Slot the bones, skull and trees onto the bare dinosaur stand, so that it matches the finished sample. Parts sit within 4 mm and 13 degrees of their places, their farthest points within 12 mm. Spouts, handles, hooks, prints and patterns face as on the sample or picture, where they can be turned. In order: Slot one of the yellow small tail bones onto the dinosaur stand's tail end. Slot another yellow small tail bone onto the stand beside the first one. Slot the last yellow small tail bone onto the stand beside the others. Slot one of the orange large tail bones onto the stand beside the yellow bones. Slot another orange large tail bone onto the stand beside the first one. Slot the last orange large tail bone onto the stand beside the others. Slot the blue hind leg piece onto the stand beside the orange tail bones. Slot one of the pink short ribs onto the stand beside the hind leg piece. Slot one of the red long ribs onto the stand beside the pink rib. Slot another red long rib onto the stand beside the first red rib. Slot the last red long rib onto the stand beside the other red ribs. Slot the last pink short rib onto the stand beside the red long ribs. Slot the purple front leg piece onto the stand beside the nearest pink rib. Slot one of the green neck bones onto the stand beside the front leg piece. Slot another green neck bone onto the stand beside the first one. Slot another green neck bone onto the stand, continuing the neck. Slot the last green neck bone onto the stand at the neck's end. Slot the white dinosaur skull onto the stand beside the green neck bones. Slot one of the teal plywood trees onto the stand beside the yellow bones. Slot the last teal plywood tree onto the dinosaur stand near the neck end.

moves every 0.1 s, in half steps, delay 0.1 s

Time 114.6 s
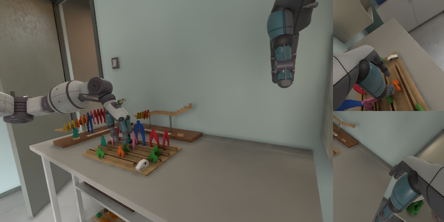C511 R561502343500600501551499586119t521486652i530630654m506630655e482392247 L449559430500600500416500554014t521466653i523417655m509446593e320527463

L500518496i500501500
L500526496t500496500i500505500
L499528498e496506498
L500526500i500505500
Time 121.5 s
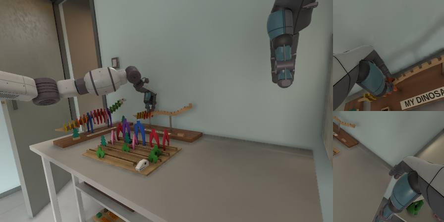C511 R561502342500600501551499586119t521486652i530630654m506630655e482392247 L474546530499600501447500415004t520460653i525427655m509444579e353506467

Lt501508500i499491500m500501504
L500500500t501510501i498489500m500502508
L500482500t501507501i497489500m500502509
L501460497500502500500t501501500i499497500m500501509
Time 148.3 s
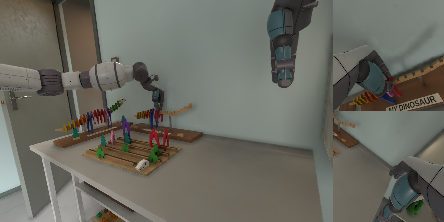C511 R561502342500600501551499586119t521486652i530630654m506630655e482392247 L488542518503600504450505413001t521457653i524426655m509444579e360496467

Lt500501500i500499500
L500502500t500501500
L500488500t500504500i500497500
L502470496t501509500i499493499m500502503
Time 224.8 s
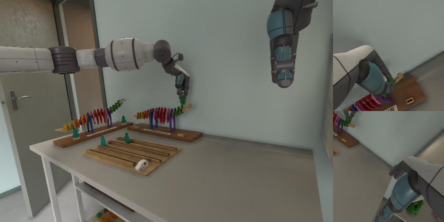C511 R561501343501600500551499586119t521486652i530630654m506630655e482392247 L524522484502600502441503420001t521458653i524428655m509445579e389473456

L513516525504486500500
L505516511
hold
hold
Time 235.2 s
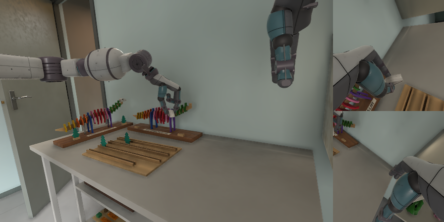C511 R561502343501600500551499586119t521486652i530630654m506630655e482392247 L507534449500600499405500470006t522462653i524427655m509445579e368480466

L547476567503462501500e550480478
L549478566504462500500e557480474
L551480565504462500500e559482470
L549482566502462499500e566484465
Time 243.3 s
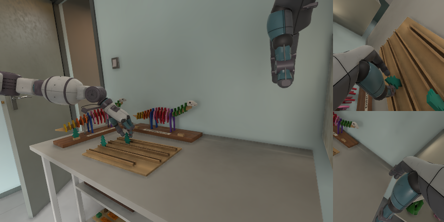C511 R561502343500600501551499586119t521486652i530630654m506630655e482392247 L447566468519594528413503550017t521468653i523416655m508446593e304494471

Lt500496500i500504500
Lt500496500i500504500
Lt500496500i500504500
Lt500496500i500504500
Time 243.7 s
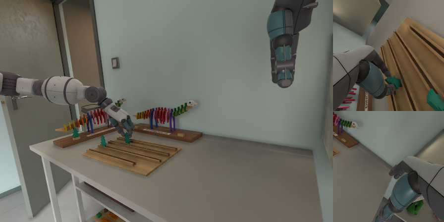C511 R561502343500600501551499586119t521486652i530630654m506630655e482392247 L447566468520594528413503550011t521464653i523420655m508445593e304494471

Lt500496500i500504500
Lt500499499i500502499
Lt501495498i501505498m500500497
Lt501492497i501509497m500501496
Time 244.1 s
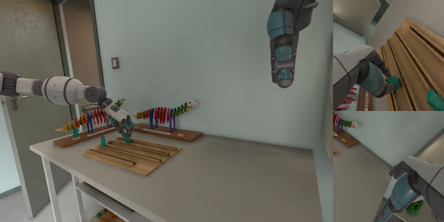C511 R561502343500600501551499586119t521486652i530630654m506630655e482392247 L447566468520594528413503550009t521463653i523422655m508445593e304494471

L500498500i501508498
L499484503m500500496
L499468510t501493499m500500496e499478503
L502462537m500500496
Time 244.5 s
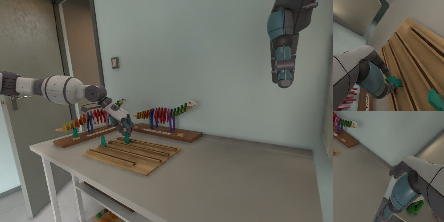C511 R561502343500600501551499586119t521486652i530630654m506630655e482392247 L447564468520594528413503550007t521462652i524423654m508446588e304493471

L502464567500502500500m500500496
L504472588
L503478598500502500500m500500496
L503486602500502500500e521502503
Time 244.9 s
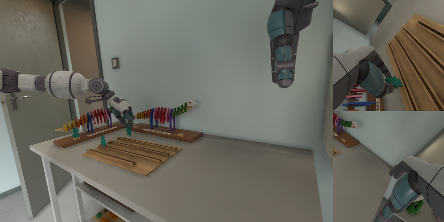C511 R561502343500600501551499586119t521486652i530630654m506630655e482392247 L447557483520594528414503551007t521462653i524423654m509446583e304490471

L503488602500502500500m500500497e527502504
L503490602500502500500e531508504
L503496602500502500500m500499498e534516502
L504496604501502497500e543512504
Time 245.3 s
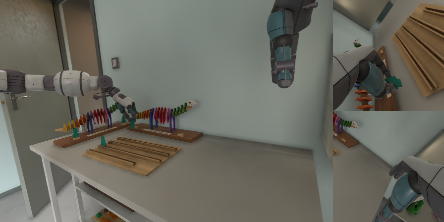C511 R561502343501600500551499586119t521486652i530630654m506630655e482392247 L448554505521594526415504553007t521462653i524423654m509446580e310492472

L505500601e547510503
L502504593502502499500e552510503
L502508582
L501512558
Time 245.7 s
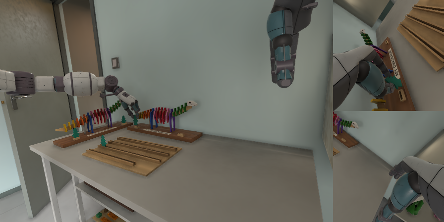C511 R561501343501600500551499586119t521486652i530630654m506630655e482392247 L449554526523594525416506554007t521462653i524423654m509445579e320495473

L501516535
L501510516
L500502504
hold
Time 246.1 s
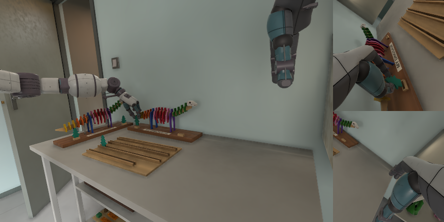C511 R561502343500600500551499586119t521486652i530630654m506630655e482392247 L450557533523594526416505554007t521462653i524423654m509445579e327497472

hold
L497504502501502502500
L495506503
L497510502
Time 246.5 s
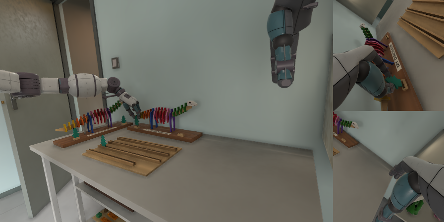C511 R561502343500600501551499586119t521486652i530630654m506630655e482392247 L449557533522594526417504555007t521462653i524423654m509445579e327497472

L498510501
L498512501
L500512500
L500508500
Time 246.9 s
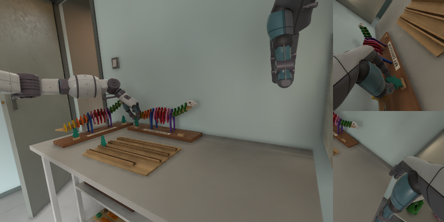C511 R561502343500600501551499586119t521486652i530630654m506630655e482392247 L449559533522594526417504555007t521462653i524423654m509445579e327498472

hold
hold
L500508500t501489497i502511497
L500514500t501488497i502512497m500499500
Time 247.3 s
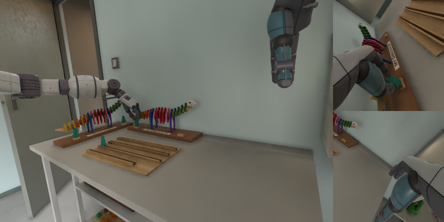C511 R561502343500600501551499586119t521486652i530630654m506630655e482392247 L449560533522594526417504555007t521462653i524423654m509445579e327498472

L500518500500502500500t501487496i502513496
L500516500t502487497
hold
L498506501
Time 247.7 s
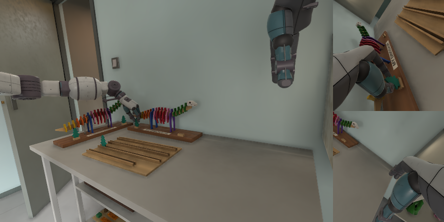C511 R561502343500600501551499586119t521486652i530630654m506630655e482392247 L449562533523594526417504556007t521461653i524424654m509444579e327500472

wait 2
Lt502490498i502509498
L500504500t501497499i501503499
Lt500501500i500499500
L500502500
Lt500501500
L500498500t500501500i500499500
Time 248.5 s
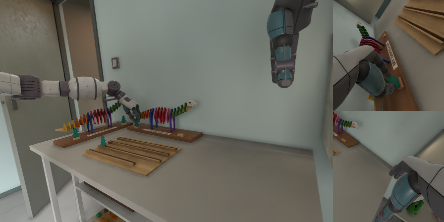C511 R561502343500600501551499586119t521486652i530630654m506630655e482392247 L449562533522594526417504556009t521463653i524422655m509444579e327500472

L501484497t500503500i499497500e495482503
L496470490t500507500i498492500m500502503
L485464465500498500500t500511500i498489500m500501504
L473474434500496500500t501509500i499491500m500501509
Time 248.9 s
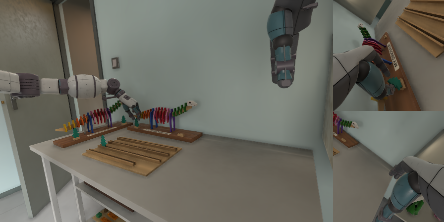C511 R561502343500600501551499586119t521486652i530630654m506630655e482392247 L448558532522594526417504555016t521468653i523417655m509445580e326497472

L464482417t501505500m500501509e409482494
L460488407500496500500m500500509e412480492
L461492404m500501504e417482489
L462496403498498501500m500500503e422488485
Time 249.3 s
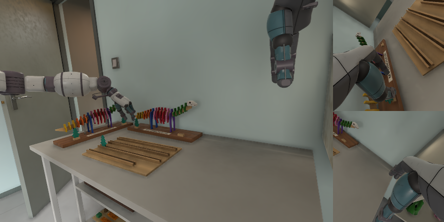C511 R561501343500600501551499586119t521486652i530630654m506630655e482392247 L440555513521594528415503553026t521474653i522410655m509446591e308493472

L461500404498496501500e429486486
L462500406m500499501e433486484
L461502404497498499500e439490482
L461502404497498499500e443490482
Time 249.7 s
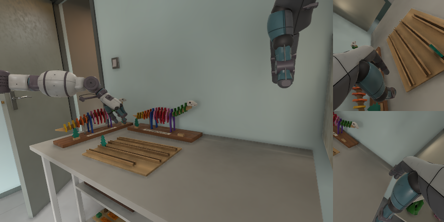C511 R561502343500600501551499586119t521486652i530630654m506630655e482392247 L432554493520594529414503550026t521475653i522410655m509446592e293490469

L461506404498496501500e446490482
L462508406498496501500e450494482
L464510414e458500482
L469510425498498501500e464500485
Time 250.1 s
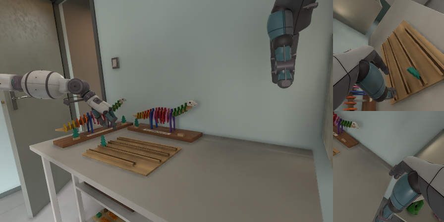C511 R561502343500600501551499586119t521486652i530630654m506630655e482392247 L423556473519594529412503548026t521475653i522410655m509446592e281488465

L476516444498498501500e476502489
L485516465
L495508484
L500504496
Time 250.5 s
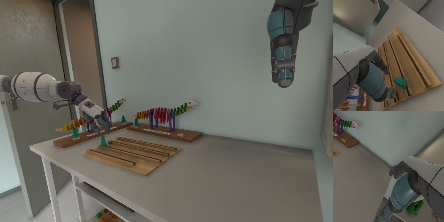C511 R561501343500600501551499586119t521486652i530630654m506630655e482392247 L418558462518594529412503547026t521475653i522410655m509446592e275488462

hold
hold
L499508498500498500500
L499518498500496500500t500499500i500501500
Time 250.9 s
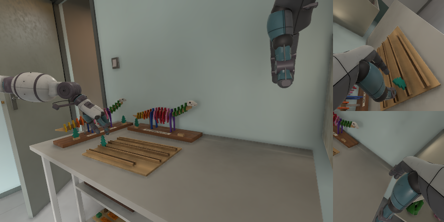C511 R561502343500600501551499586119t521486652i530630654m506630655e482392247 L418559462518594529412503547026t521475653i522410655m509446592e275489462

L499526498t500495500i500505500
L500528500
L500526500i501505500
L500518500t500497500i501505500
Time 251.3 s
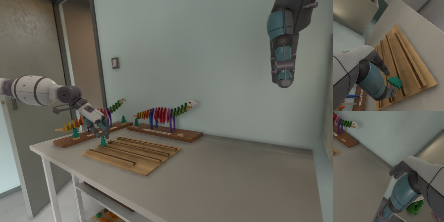C511 R561502343500600501551499586119t521486652i530630654m506630655e482392247 L418564462518594529411503545020t522470653i522414655m509446592e275491462

L500510500t500497500i501505500
Lt500497500i500504500
Lt500496500i500504500
Lt500496500i500504500
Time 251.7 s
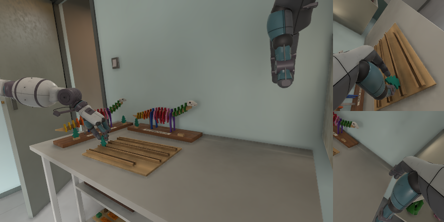C511 R561502343500600501551499586119t521486652i530630654m506630655e482392247 L418566462518594529411503545015t522467653i523419655m509446593e275492462

Li500504500
Lt500496500i501505500
Lt500496500i501505500
Lt499499500i500502500
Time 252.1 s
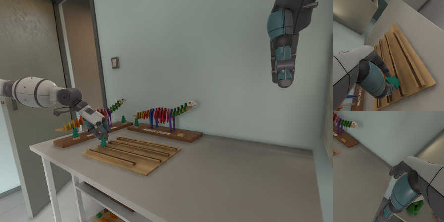C511 R561502343500600501551499586119t521486652i530630654m506630655e482392247 L418566462518594529411503545009t522464653i524423655m509446593e275492462

Lt500496498i500505498m500500498
Lt500493498i501507497m500501496
Lt501492498
L500496500t501489498i501509498m500500496
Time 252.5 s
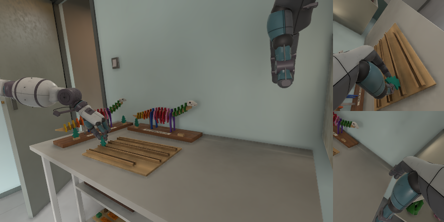C511 R561502343500600501551499586119t521486652i530630654m506630655e482392247 L418566462518594529411503545008t521464653i524424654m509446590e275492462

L500480500t501490498m500500496
L504464500m500500496
L532458506m500500496e526484514
L562462513500502500500e558486527
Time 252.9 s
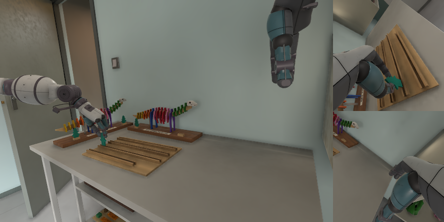C511 R561501343500600501551499586119t521486652i530630654m506630655e482392247 L419561462518594529411503545007t522462653i524424655m509446585e275491462

L587474518500504500500m500500496e581492534
L598484521e592498534
L603488520500502500500m500500497e600502531
L603490520m500499498e602502526
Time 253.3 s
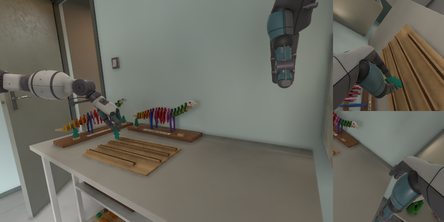C511 R561502343500600500551499586119t521486652i530630654m506630655e482391247 L438556465519594528412503547007t522462653i524424655m509446581e291489468

L604490522501504497500e603502520
L604492522
L604496522502504499500
L604496522
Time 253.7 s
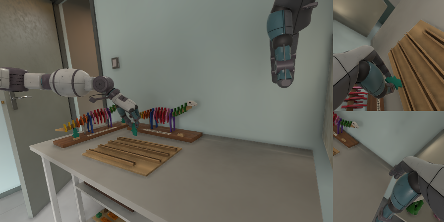C511 R561502343501600500551499586119t521486652i530630654m506630655e482391247 L460554470520594527413504549008t522462653i524424655m509445580e313490473

L603498520501502497500e600506501
L603498520501502497500e599504496
L604498522502504499500e603508491
L604502522e605512486
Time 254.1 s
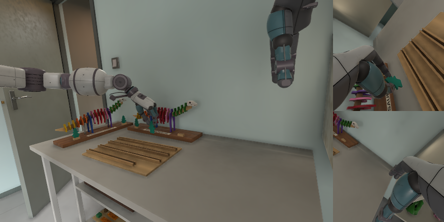C511 R561502343501600500551499586119t521486652i530630654m506630655e482391247 L483553474520594527414504551008t522462653i524424655m509445580e335491473

L604504522501502497500e603512480
L601504521501502497500
L594506521502502499500
L584512517502502499500
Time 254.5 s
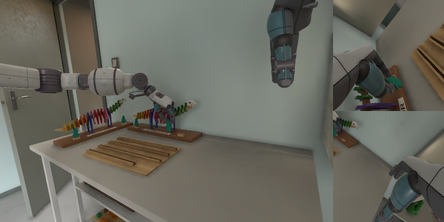C511 R561502343501600500551499586119t521486652i530630654m506630655e482391247 L505554478521594525416505553008t522462653i524424655m509445580e359494468

L563514514
L539514509
L516510506503500498500
hold
